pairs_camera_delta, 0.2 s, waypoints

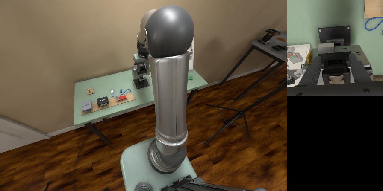R -7 -184 735, -5 48 88, -94 28 -21, 50. Base. Camera 665, 0 -59 -81

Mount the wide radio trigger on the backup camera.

position x=+2 y=+6 z=-12 rotation rx=-0.1 ry=+0.0 rz=+0.0 | base forward=+0 left=+0 turn_left=+0.0
